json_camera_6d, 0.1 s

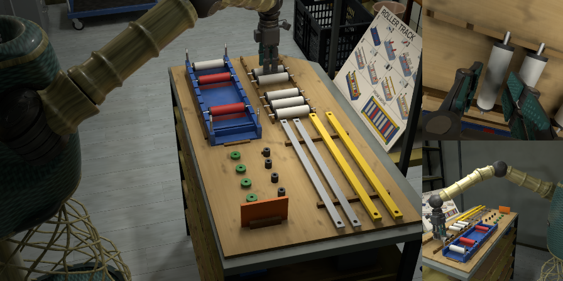R 201 -271 1901, 5 80 60, 20 58 -79, 42. Base. Camera 989, -5 -80 -60
{"arm": {"position": [0.201, -0.271, 1.901], "rotation": [0.980, -0.155, 0.129, 0.195, 0.577, -0.793], "gripper": 0.042}, "base": [0.000, 0.000, 0.000]}

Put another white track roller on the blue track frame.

{"arm": {"position": [0.202, -0.255, 1.913], "rotation": [0.979, -0.155, 0.128, 0.195, 0.577, -0.793], "gripper": 0.042}, "base": [0.000, 0.000, 0.000]}
